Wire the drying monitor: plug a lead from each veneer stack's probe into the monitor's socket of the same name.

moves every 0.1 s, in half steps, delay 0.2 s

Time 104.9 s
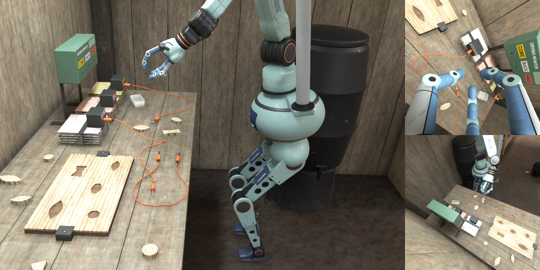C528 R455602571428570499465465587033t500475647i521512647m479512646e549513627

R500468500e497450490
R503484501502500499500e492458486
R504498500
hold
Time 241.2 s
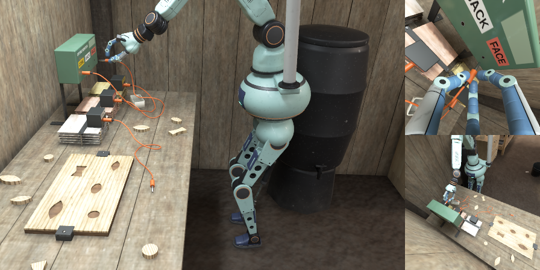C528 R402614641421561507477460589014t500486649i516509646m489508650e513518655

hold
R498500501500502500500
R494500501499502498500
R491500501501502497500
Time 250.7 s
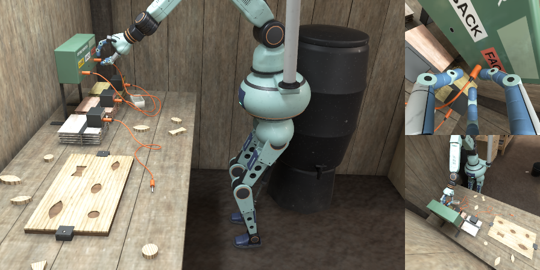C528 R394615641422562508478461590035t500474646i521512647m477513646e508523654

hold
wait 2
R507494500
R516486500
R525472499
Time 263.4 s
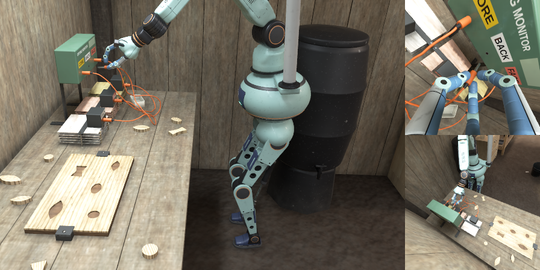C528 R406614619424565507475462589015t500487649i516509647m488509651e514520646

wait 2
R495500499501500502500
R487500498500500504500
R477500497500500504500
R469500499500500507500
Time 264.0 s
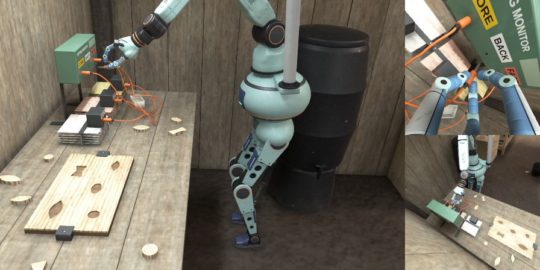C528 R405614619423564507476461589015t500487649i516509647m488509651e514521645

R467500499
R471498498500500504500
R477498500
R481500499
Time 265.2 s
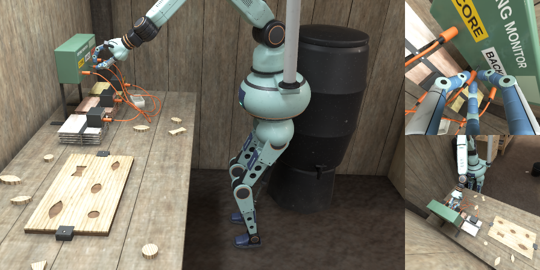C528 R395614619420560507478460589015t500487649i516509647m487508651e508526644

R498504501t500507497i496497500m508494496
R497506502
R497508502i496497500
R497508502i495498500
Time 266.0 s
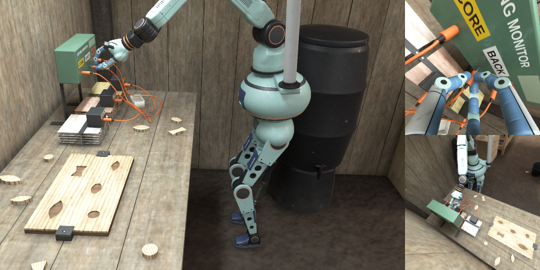C528 R395615619420560507478460589008t500488649i508505647m489510650e508527644

Rt500508496i496497497m510490494
hold
Rt500499500m498499500
Ri497498499
hold
Rt500498500m498498500
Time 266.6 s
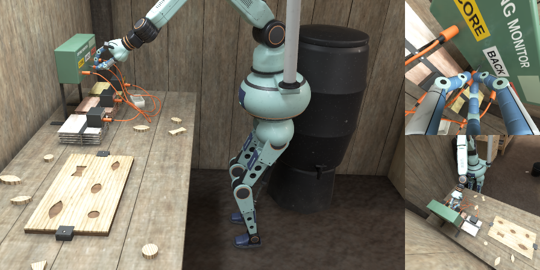C528 R395615619420560507478460589009t500487649i507504647m488511650e508527644

Ri498499499
Rm500498500
Rt500498500
hold
hold
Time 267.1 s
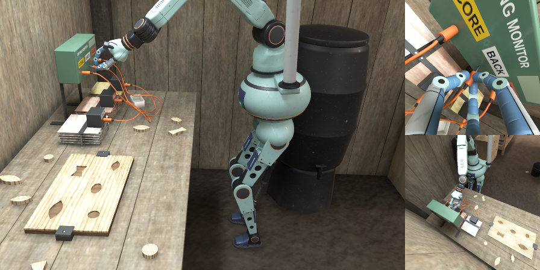C528 R395615619420560507478460589012t500484649i508504647m486510651e508527644

Rt500498500m500499500
Rm499499500
Ri498499500
Rt500498500m499499500
R500508500t500495500m499499500
R507508500i498499499m499499500
R513508499m498499500
R516506500
R519504501
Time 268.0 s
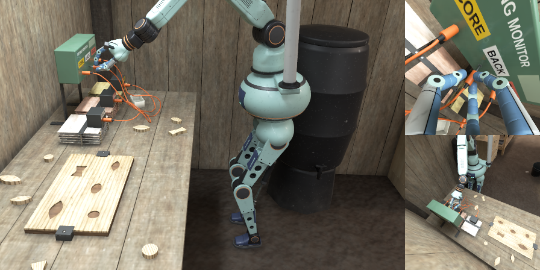C528 R395616619420560507478460589018t500478649i510505648m485509651e508526644

hold
hold
hold
Rt500512499i502501500m505498497
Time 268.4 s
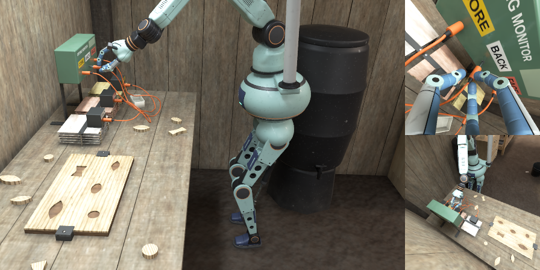C528 R398616619420560507478460589019t500477649i510505648m484509651e510525644

Ri504502501m510495496
Rt500513498i505503500
Ri505503500
Rt500506498i502502500m507496496
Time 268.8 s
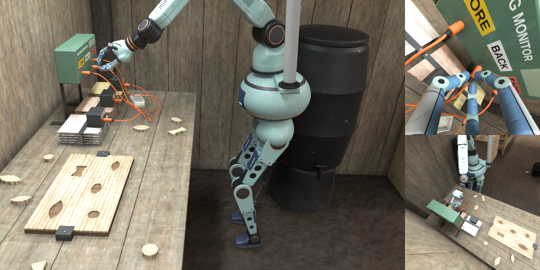C528 R398616619420560507478460589009t500488648i513507648m490506648e510525644

R500500500t500507497i499500500m510494494
Rt500509496i497498500m511493493
Rt500510495i497498500m512491492
Rt500510495i495497500m511489492
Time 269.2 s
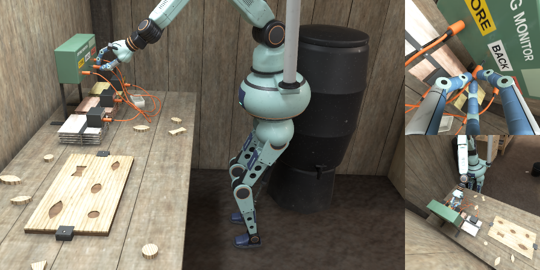C528 R399616619420560507477460589008t500491647i515508648m492507647e510525644

Rt500511494i493495499m510488492
hold
Rt500501499i496497498m502496499
Rt500502499i495497496m504494498
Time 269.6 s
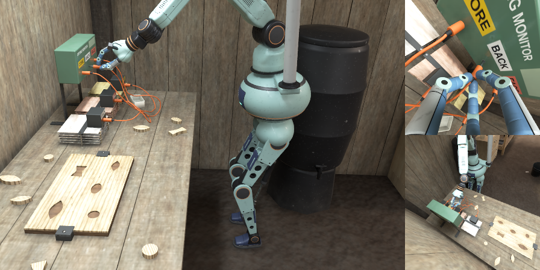C528 R399616619420560507478460589007t500491647i513508650m492506647e510525644

R496500500t500504498i495496495m505492497
R493494500t500507496i494496494m509491494
R488494500t500509495i494496495m511491492
R485498502t500511494i495497497m514491490
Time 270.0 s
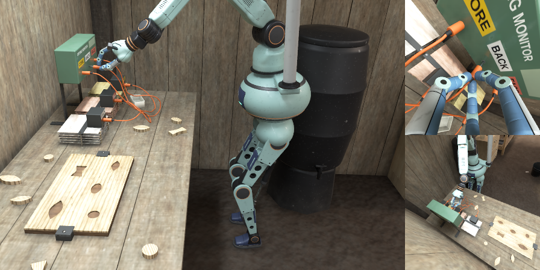C528 R398616619420560507477460589006t500489648i511506646m490504648e510525644

R482500501t500514494i497499501m515491489
R480502502
R482502501
R478500501t500502499i501500502m504497499
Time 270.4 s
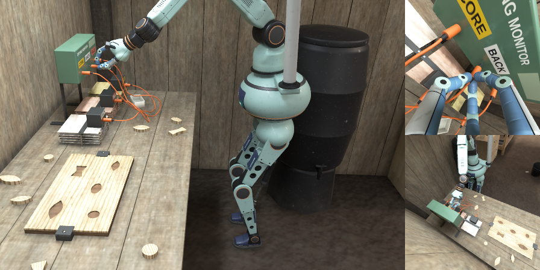C528 R396615619420560507477460589006t500491647i511506647m491506647e509526644

R473502502t500503499i502500502m506495498
R471504503i503500503m508493498
R473504502t500506498m511492496
R478502501t500508497i500499500m514491493
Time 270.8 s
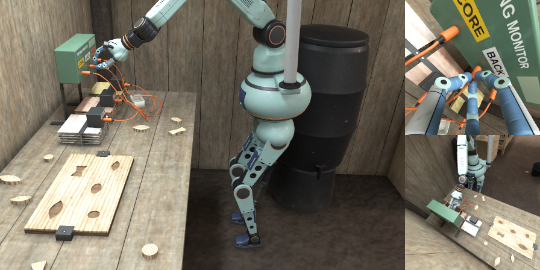C528 R393615619420560507477460589008t500490647i513507650m490505648e507528644

Rt500510496i498498497m516490490
hold
R485502502
R491500501t500503498i497500498m504498496
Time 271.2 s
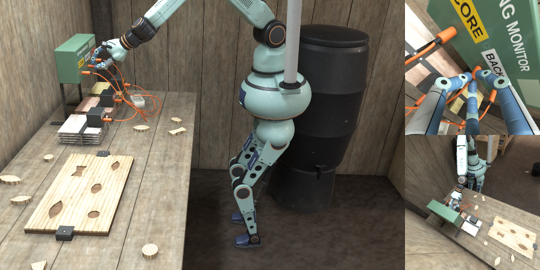C528 R393615619421561507477460589007t500490647i513506649m491505648e507528644

R496500500t500505497i496501499m506497494
R501500502t500506497i496501500
R503500501t500508497m509494493
Rt500510496i496501500m511492493
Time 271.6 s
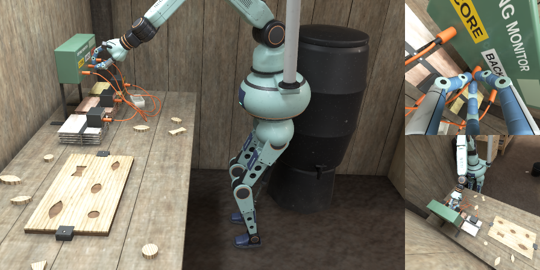C528 R393615619420560507477460589007t500490647i512507648m491507647e507527644

Rt500511496i497500500m512489493
hold
Rt500494499i501500497m495500500
Rt500479498i513506496m482507499
Rt500469496i526514495m469515498
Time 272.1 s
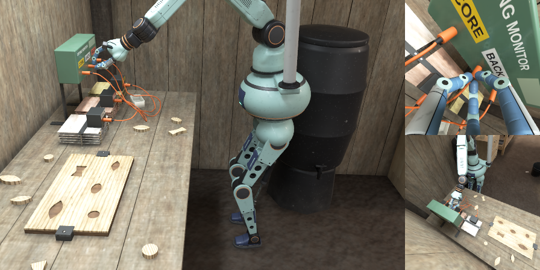C528 R394615619420560507477460589006t500491648i512507649m492507647e507527644

Rt500462498i532518499m465519499
Rt500477500i522513501m478513500
Rt500490501i510506501m491506500
Rm499501501
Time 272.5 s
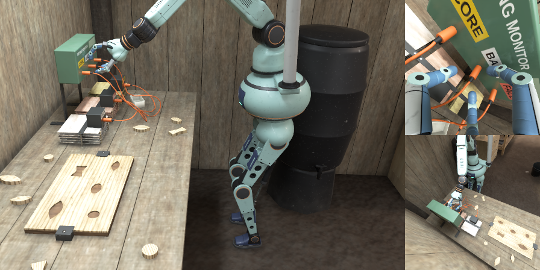C528 R394615619420560507478460589077t500452645i539522646m459523646e507527644

Rt500501501i504502501
R500498500i505503501
R507494500
R516488500i506503501
R532478500
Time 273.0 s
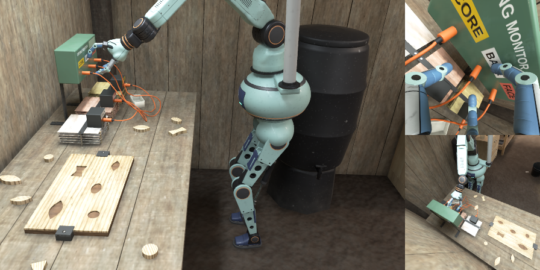C528 R394615619420560507478460589081t500451647i541524647m458524647e508526644

R548468500i499500500
R564462499500498500500
R576462499499496498500i498499500
R588464500501496497500
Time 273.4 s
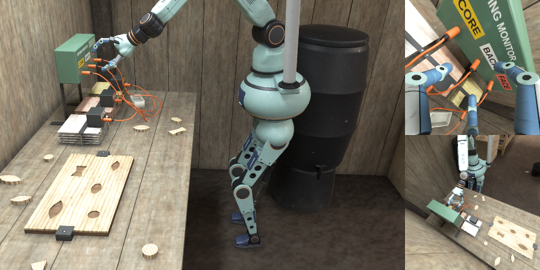C528 R404608619420560506477460589082t500451647i543525647m458524647e516519646

R593468501501496497500
R595474500501496497500
R595478500501496497500
R591482500501496497500
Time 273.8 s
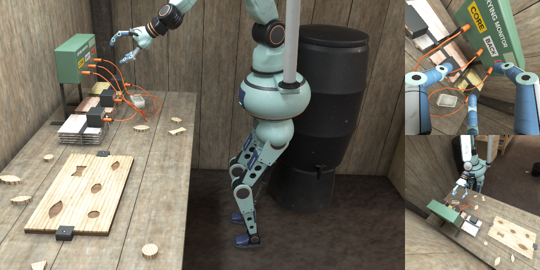C528 R424601619420561503473460588082t500451647i543525647m458524647e531508651

R580486502500496500500
R559490502500496500500
R539496500
R519500501
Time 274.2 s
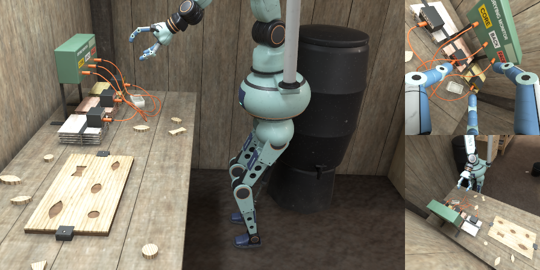C528 R441598619420560501471460587082t500451647i543525647m458524647e543501656

hold
hold
hold
hold
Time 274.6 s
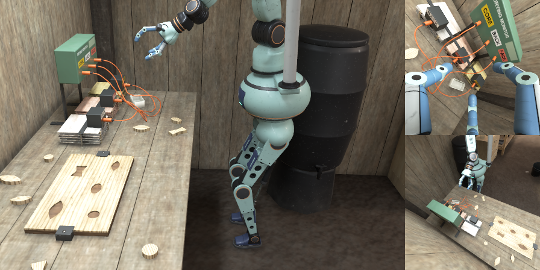C528 R444598619421561501470460587082t500451647i543525647m458524647e544501656

hold
hold
hold
hold
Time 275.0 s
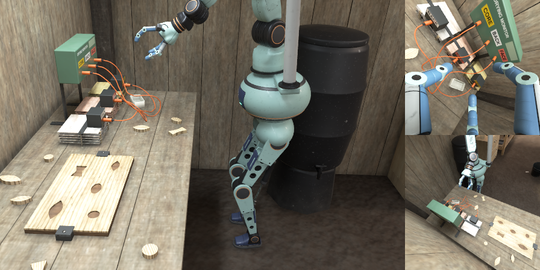C528 R444598619421561501470460587082t500451647i543525647m458524647e544501656

hold
hold
hold
hold
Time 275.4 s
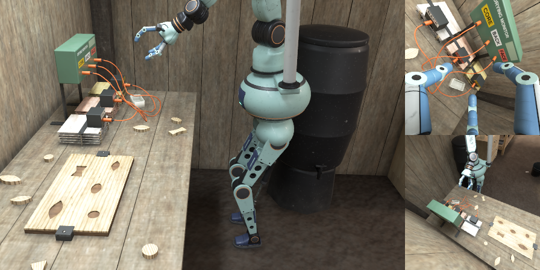C528 R444598619421561501470460587082t500451647i543525647m458524647e544501656

done
